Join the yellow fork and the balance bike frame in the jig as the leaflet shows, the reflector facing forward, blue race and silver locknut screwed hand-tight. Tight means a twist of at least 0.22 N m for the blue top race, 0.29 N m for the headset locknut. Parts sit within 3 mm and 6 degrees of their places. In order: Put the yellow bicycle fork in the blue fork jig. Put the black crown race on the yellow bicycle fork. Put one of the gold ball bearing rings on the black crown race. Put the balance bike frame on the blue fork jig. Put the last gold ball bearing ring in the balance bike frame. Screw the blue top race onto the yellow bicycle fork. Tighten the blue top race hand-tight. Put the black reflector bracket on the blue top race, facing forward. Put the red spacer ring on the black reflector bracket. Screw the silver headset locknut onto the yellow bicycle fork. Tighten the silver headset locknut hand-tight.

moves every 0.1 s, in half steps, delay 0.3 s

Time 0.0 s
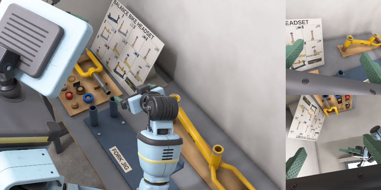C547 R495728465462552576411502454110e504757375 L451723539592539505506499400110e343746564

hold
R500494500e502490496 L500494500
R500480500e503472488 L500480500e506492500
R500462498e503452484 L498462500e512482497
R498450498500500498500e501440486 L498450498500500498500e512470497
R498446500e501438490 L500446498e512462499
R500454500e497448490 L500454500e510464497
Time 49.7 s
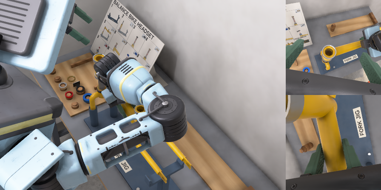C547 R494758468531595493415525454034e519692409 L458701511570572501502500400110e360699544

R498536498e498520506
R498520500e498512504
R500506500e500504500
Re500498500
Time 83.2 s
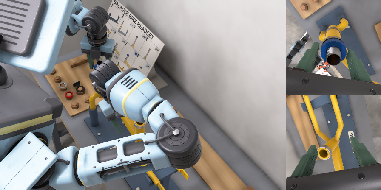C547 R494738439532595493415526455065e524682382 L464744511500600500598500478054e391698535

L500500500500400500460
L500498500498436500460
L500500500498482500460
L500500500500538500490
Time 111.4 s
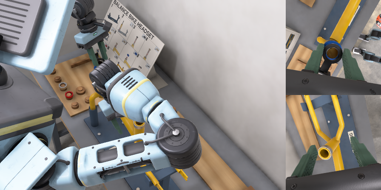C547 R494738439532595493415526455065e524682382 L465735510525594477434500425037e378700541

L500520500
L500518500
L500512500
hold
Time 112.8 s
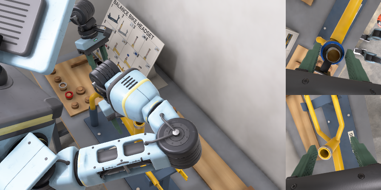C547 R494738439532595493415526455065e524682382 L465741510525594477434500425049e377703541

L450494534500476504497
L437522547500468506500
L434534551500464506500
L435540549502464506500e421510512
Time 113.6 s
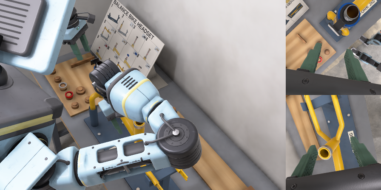C547 R494738439532595493415525455065e524682382 L447738523527596488463499407046e359700544

L464568531502464502500
L472574524502464500500
L475580520502464500500
L479586520502464500500
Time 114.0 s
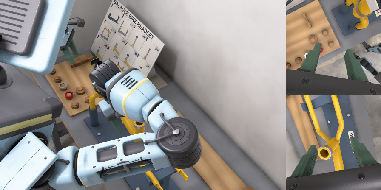C547 R494738439532595493415525455065e524682382 L436751531527596496490499401046e345704544

L481588517502464498500
L481588515502464496500e486530495
L481588515502464496500e488528495
L483586517502466496500
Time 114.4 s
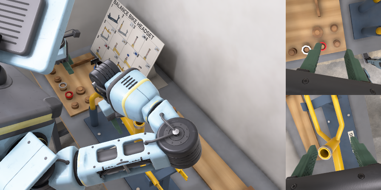C547 R494738439532595494415526455065e524682382 L431770536527596506518501402046e339712543

L483586517502466496500
L481590515502464494500
L481582513502466494500
L489548509502480496500
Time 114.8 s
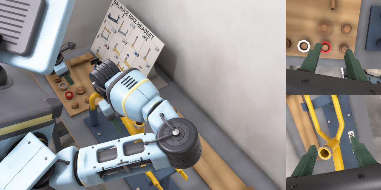C547 R494738439532595494415526455065e524682382 L427789540527595514544501410046e337719542

L496516502
hold
L500500500
L500502500
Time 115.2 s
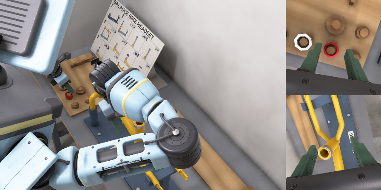C547 R494738439532595493415526455065e524682382 L424803542527594520560500420046e336727540

L500518502
L500534502
L500536502e512510499
L502530502
L502518500
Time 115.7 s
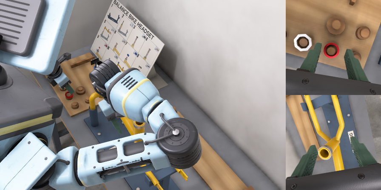C547 R494738439532595493415526455065e524682382 L423805542527594521560500420046e336728540

hold
L500502500
L500500500500498500460
L500500500500500500460
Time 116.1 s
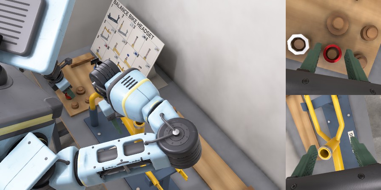C547 R494738439532595493415526455065e524682382 L424812542527594521560500420046e338730539

L500500500500500500460
L498500500500500500490
L500500500500500500490
L500500500500500500490
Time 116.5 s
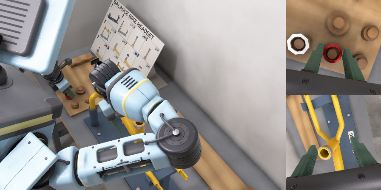C547 R494738439532595493415526455065e524682382 L424812542528594521561500420035e338730539

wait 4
L502474500500502500500
L504446498500504502500
L507420491500512502500
L513404487498520502500
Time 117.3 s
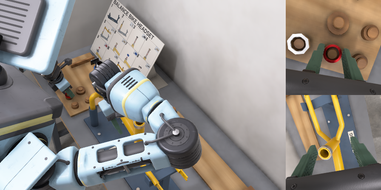C547 R494738439532595493415526455065e524682382 L424811542527594521560500420035e337730539

L517396487498524502500e501450512
L519396485498524502500
L517396485498524504500
L517396485498524502500
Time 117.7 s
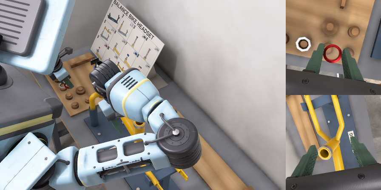C547 R494738439532595493415526455065e524682382 L426792540529594517551500414035e335723541

L517396485500524502500
L517396485500524502500e514456505
L517396487498524500500e516454505
L519396487498524500500e520458504
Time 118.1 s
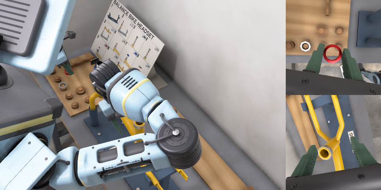C547 R494738439532595493415526455065e524682382 L430769537530595511534500406035e337714543

L521404482500524500500e526466504
L529408480500524500500e534464503
L538430469500524500500e546470503
L549442462500524498500
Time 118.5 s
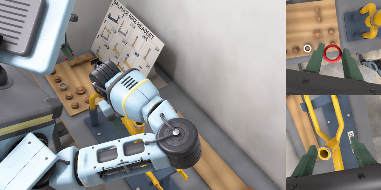C547 R494739439532595493415525455065e524683382 L433749534531595505519500402035e340704544

L563462455500524498500
L572478448500524498500
L580488442500524498500
L582496440500522496500
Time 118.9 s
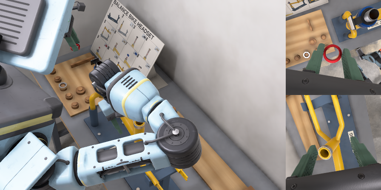C547 R494738439532595494415526455065e524682382 L441732528532595500500500400035e350697544

L570508449500518496500e571496485
L551516464500514496500
L525520482
L506520496
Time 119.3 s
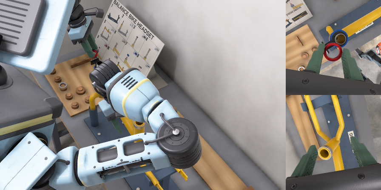C547 R494738439532595493415526455065e524682382 L461729514533594493480500402034e369696542

L500512500500500500500
hold
hold
hold
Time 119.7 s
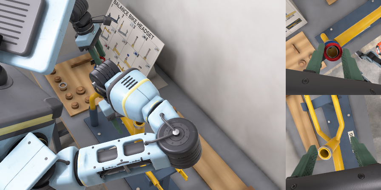C547 R494738439532595493415526455065e524682382 L465733510533594491476500403034e376697541

L496504500
L494506502
hold
L498500500
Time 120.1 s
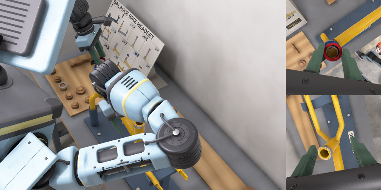C547 R494738439532595493415526455065e524682382 L466733510533594491475500403034e376697541

hold
hold
L500502500
L500504500502500498500
L500508498
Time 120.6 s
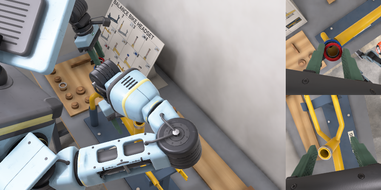C547 R494738439532595493415526455065e524682382 L465734510533594491475500403034e375698541

L500510500500500500500
L500514500
L500516500
L500516500
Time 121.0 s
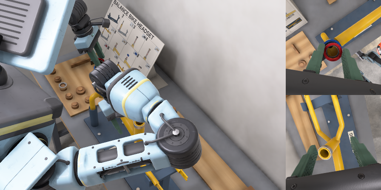C547 R494738439532595493415526455065e524682382 L465735510534594492475501403034e375698541

L500514500
L500510500
hold
hold
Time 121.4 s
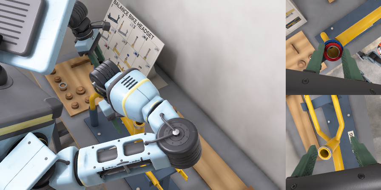C547 R494738439532595493415526455065e524682382 L465738510534594492475501403034e374700542

L500500500500500500514
L500500500500500500512
hold
hold
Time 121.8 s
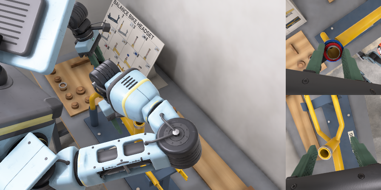C547 R494738439532595493415526455065e524682382 L465739510534594492475500403034e374700542

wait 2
L498458500
L492426507498496502500
L470452526496488504500
L445498546495478508500
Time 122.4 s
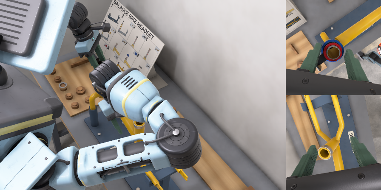C547 R494738439532595493415526455065e524682382 L464739510533594492475500403046e374700542

L430524559493472511500
L427532566493470511500e429510511
L429536564493470513500e428512509
L432536559495470512500e434512505
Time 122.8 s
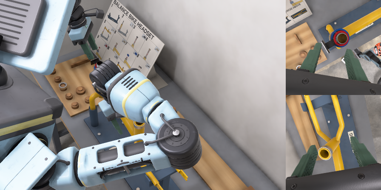C547 R494738439532595493415526455065e524682382 L456731518531595493487497401046e369696543

L434546555495470512500
L440548553495470510500
L445562548495470510500
L453566544497468510500
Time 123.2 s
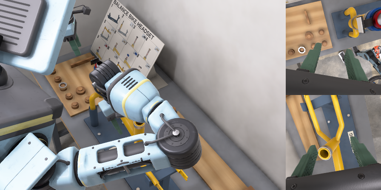C547 R494738439532595494415526455065e524683382 L440739531524597495511492401046e353700545

L459574537497468510500
L462580533497470510500
L468588528499470510500
L474592524499468510500e494522498
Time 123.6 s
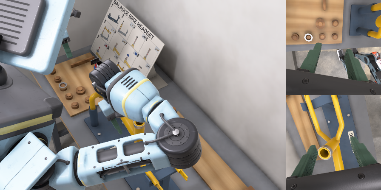C547 R494738439532595493415526455065e524682382 L430751541518598496532490406046e343704544

L474594522499468510500
L474594522501468510500
L475596520501470510500
L475596520501470508500
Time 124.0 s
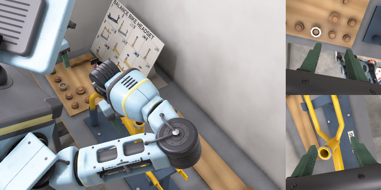C547 R494738439532595493415525455065e524682382 L422773548510599498557492418046e339710544

L476596522501468508500
L477590520503470508500
L487554513502482506500
L494516504
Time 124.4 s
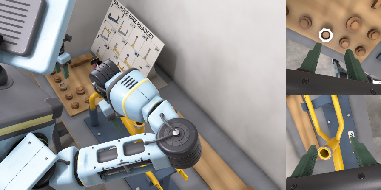C547 R494738439532595494415526455065e524682382 L416794552503600499575497434046e340718543

hold
hold
L502518502500504498500
L504534506
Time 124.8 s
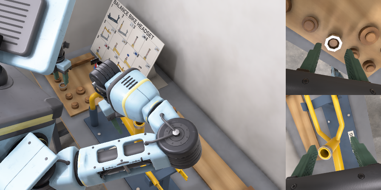C547 R494738439532595493415526455065e524682382 L413804554499600501582501443046e341723542

L502536504
L500528500500502500500e510506499
L500518500
hold
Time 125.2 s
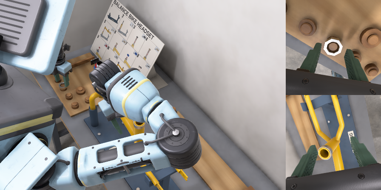C547 R494738439532595493415526455065e524682382 L414809555500600500581500442046e342725542

hold
L500500500500500500460
L500500500500500500460
L500500500500500500460
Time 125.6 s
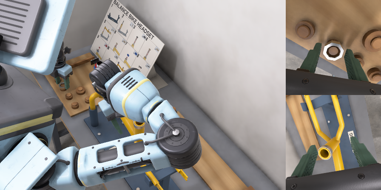C547 R494738439532595493415526455065e524682382 L414812555500600500581500441046e344726542

L500500500500500500490
L500500500500500500490
L500500500500500500490
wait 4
L502474498500498500500
L504446496500494500500
L509420489500486500500
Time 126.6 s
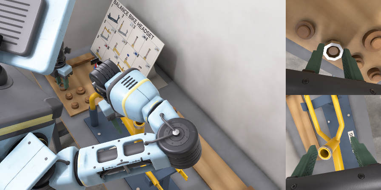C547 R494738439532595493415526455065e524682382 L414812555500600500581500441035e344726542

L517404485498476500500
L519396483498472500500
L519398481498472500500e502462506
L519398481498470500500e506458506
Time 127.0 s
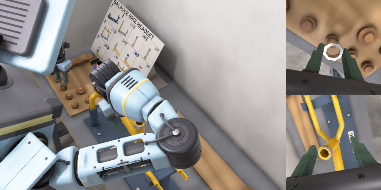C547 R494738439532595493415526455065e524682382 L414804554500600500583500444035e342722542

L521398482500470500500
L521398482500472502500
L521396482498472502500
L521396480498472500500
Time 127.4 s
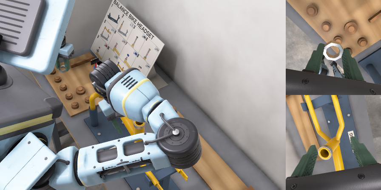C547 R494738439532595493415526455065e524682382 L419778550501600500594499466035e342713544

L521402480500472500500
L526410476500472500500e536460501
L534420471498470500500e538456499
L541430465498470500500e546460497
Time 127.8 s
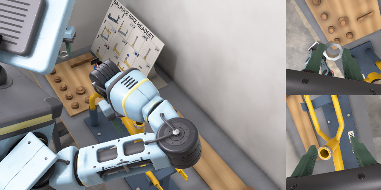C547 R494738439532595493415526455065e524682382 L424755546500600500599500488035e346705545

L547442458500472500500e556472496
L554460450500472500500e562480493
L562470445500472500500e569480489
L572478438500472500500e577478482
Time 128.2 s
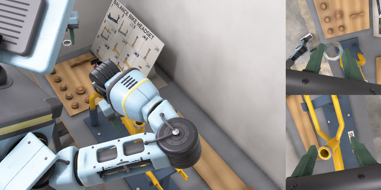C547 R494738439532595493415526455065e524682382 L431737540500600500599500511035e355696544

L575494434498470500500e583486478
L579500432498470500500e586488471
L577502432500472500500
L564506443500478498500
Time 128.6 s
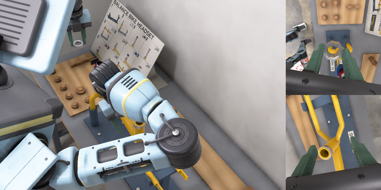C547 R494738439532595493415526455065e524682382 L445730528500600501595500532035e370692542

L545516459500484498500
L525520480
L508520495500498500500
L500512500
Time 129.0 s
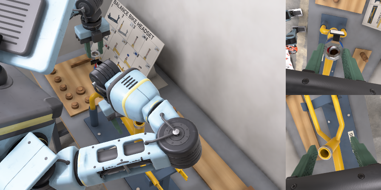C547 R494738439532595493415526455065e524682382 L460730514500600501587500549035e388690535

L498504500
hold
L500500500
hold
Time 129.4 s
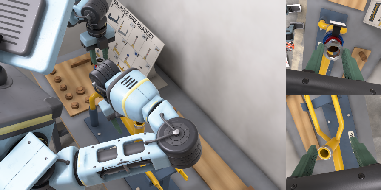C547 R494738439532595493415526455065e524682382 L464734511500600501584500554035e391691534

L500504500
L498506502
L498510502
L500512500
L500512500
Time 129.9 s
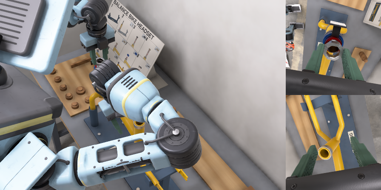C547 R494738439532595493415526455065e524682382 L464735511500600501584500554035e391691534

L500510500
hold
hold
L500508500498542500500
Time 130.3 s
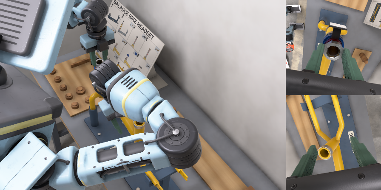C547 R494738439532595494415526455065e524682382 L464736511500600501584500554035e391693534

L500508500500586500500
L500508500500600500500
L500508500500602500500
L500508498500602500500
L498508498502602500500
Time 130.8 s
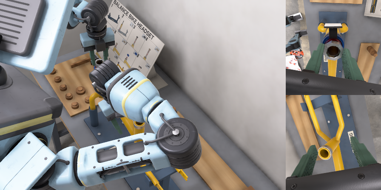C547 R494738439532595493415526455065e524682382 L464736511500600500597500525035e391693534

L498508500502604500500
L498508500500604500500
L498506500500602500500
L498506500502602500500
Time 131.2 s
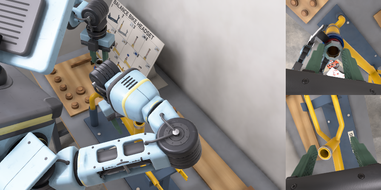C547 R494738439532595493415526455065e524682382 L464736511500600500591500459035e391695534

L498506500502602500500
L498506500502602502500
L496506502502602502500e500498500
L496506502502602502500
